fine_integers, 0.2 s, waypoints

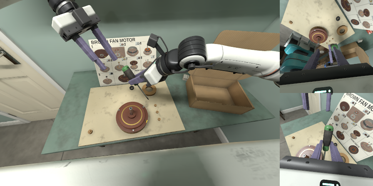R 452 -7 213, 39 58 -72, 80 -59 -4, 30. L 468 88 306, -30 -47 -83, 82 -57 3, 56. Base. Camera 143 -7 531, 58 -5 -81, -9 -100 0
45172,-699,21325,-23395,-11543,-9215,3001,46778,8797,30561,24447,12752,-7201,5637,0,0,0

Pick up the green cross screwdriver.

44223,2114,23201,-21928,-12534,-10158,0,47415,7290,31247,23682,13560,-7717,5637,-43,4,1
